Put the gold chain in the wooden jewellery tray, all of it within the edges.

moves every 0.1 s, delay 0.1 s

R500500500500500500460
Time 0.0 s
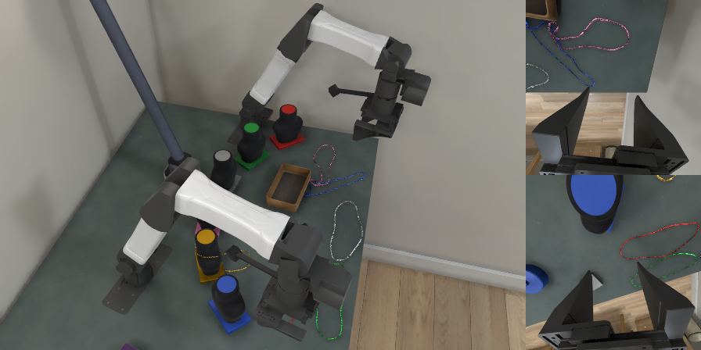C546 R505728373498600501542500591075 L568727507498600501542500591075

R499497504500502500460
R497492510500506500460
R495488521499511500500
R493485536499515499500
R491486547499517499500
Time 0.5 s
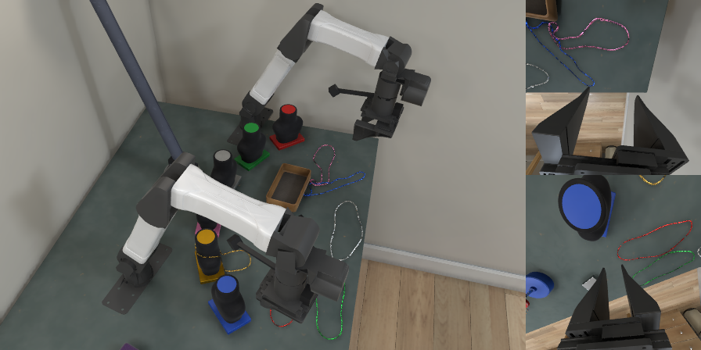C546 R504725379498600501552500586027 L568727507498600501542500591075

R488491550499518499500
R486499552499518500500
R486506553499517500500
R487514551499517500500
R488521548500517500500
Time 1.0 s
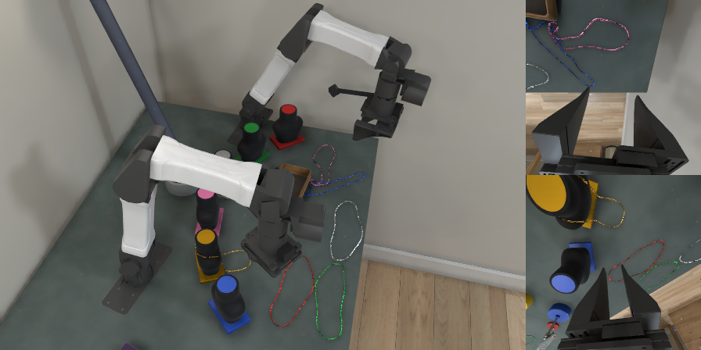C546 R498724405500600500575500566027 L568727507498600501542500591075

R490529542500516500500
R492537535499515500500
R494536525499511500500
R496529515500504499500
R499518508500499499500
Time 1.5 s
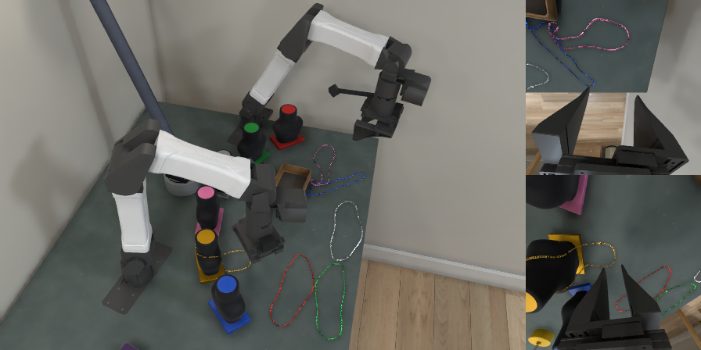C546 R494740422499600500588500547027 L568727507498600501542500591075

R499509503
hold
R498502500
hold
R499509500
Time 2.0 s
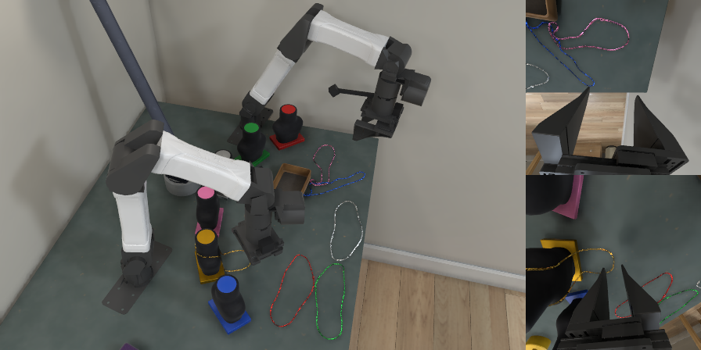C546 R494743423500600500588500548027 L568727507498600501542500591075

R500521498500498500500
R500526498
R500522498499498501500
R500515499
R500510499500499500500
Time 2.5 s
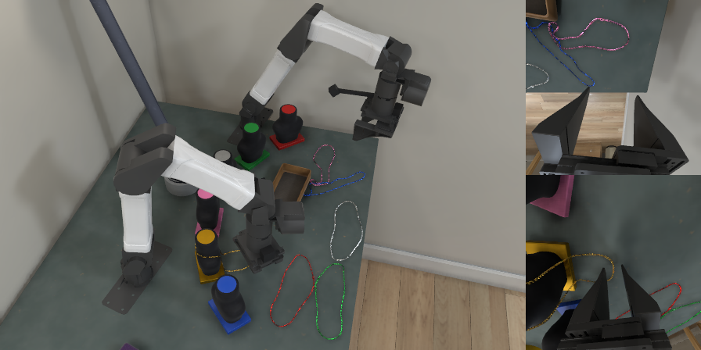C546 R494751423500600500587500550027 L568727507498600501542500591075

R499508499
R499507501
R498507500500500501480
hold
hold
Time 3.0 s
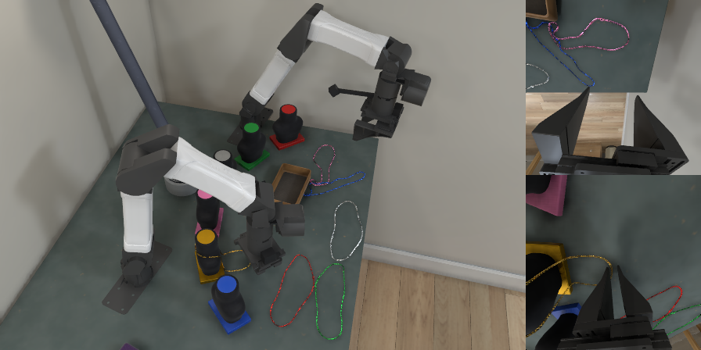C546 R495753423501600500587499550005 L568727507498600501542500591075

hold
R497507500500500502497
hold
R496507500499499502506
hold
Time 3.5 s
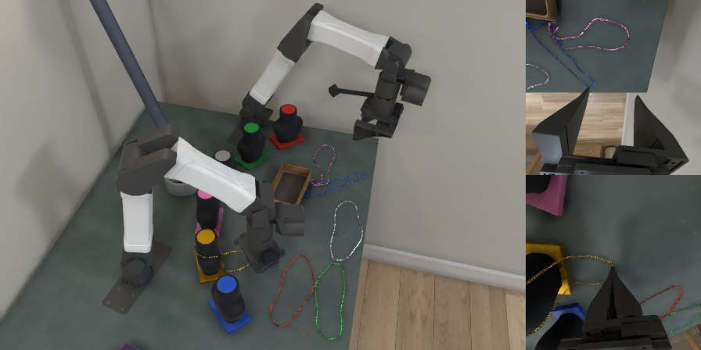C546 R495753423501600500586499550000 L568727507498600501542500591075

R497507499500500502500
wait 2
R500500500500500500500
R500496499500499499500
R500488500500498497500
R500477500500496493500
R500466498500494489500
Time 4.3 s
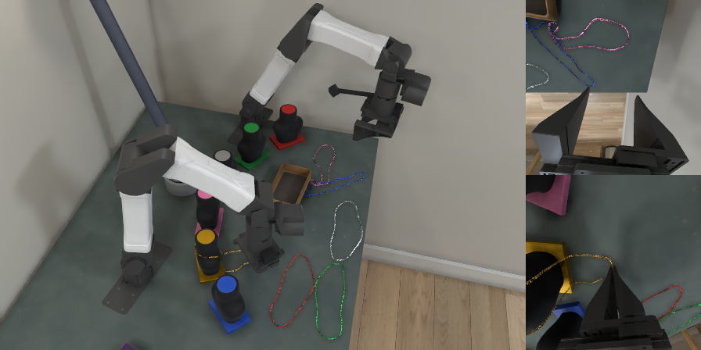C546 R494752423502600500586498552003 L568727507498600501542500591075

R497456498500492487500
R492448498500490486500
R488444496499490484500
R483443496498489483500
R477444495497490484500
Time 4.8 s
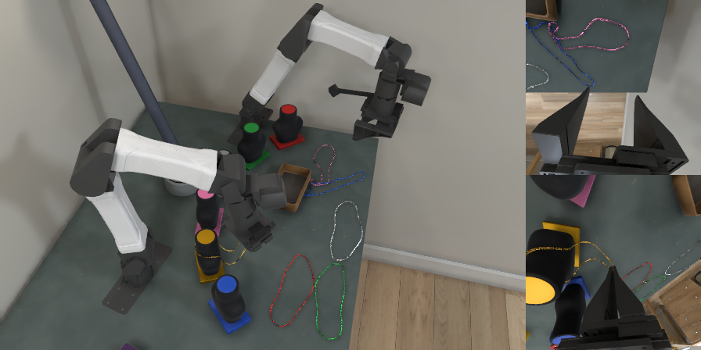C546 R492729421525597502575480563003 L568727507498600501542500591075

R473446494497491484500
R469448493496491483500
R467450492496492483500
R467452492495493484500
R470453492494494485500
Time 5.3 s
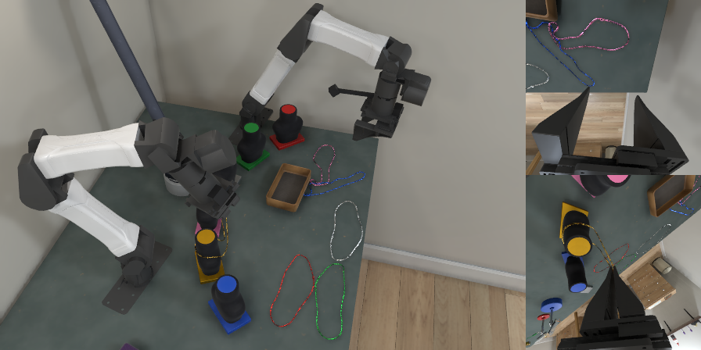C546 R479703418551586503556464575003 L568727507498600501542500591075

R475454494494494486500
R482454496495493486500
R489454498495493486500
R493453499494493486500
R498456502494492488500
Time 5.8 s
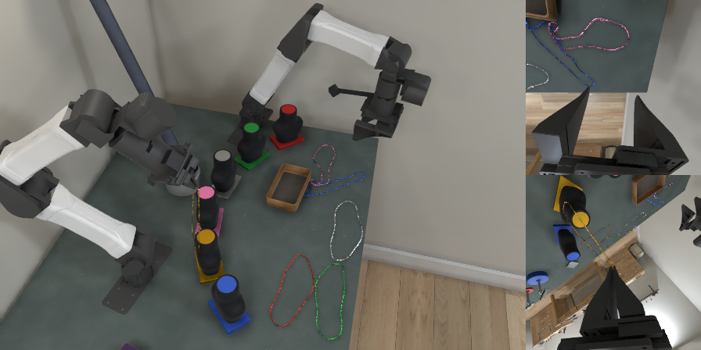C546 R469680415571571502537460584003 L568727507498600501542500591075

R503464506495490490500
R509474511497489494500
R514484515498489500500
R519491521499488504500
R524496527499486505500
